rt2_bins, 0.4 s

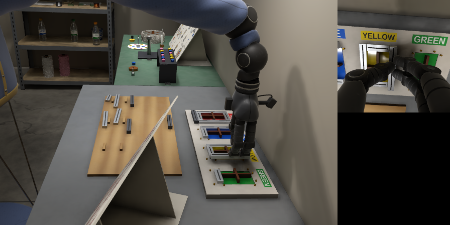R 967 -155 54, -1 0 -100, 19 -98 0, 0, tips 0 -9 176, 15 8 178, -15 7 178. Base. Camera 854 -1009 561, -9 90 -43, 99 12 4

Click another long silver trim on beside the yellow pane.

0 128 129 121 128 128 128 255 128 128 128 128 128 128 128 128 128 128 128 128
